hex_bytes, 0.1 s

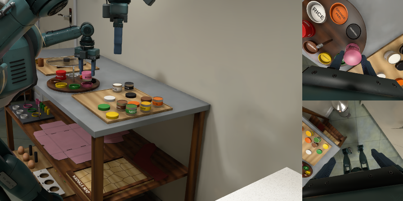R -83 200 980, 0 100 0, 8 0 -100, 110. L -280 467 1594, 0 100 1, 95 1 -31, 51. Base. Camera 1368, 2 35 94, 100 -6 0

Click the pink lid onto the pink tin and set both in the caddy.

8008008008008008000008057FF852800800800A53800800800
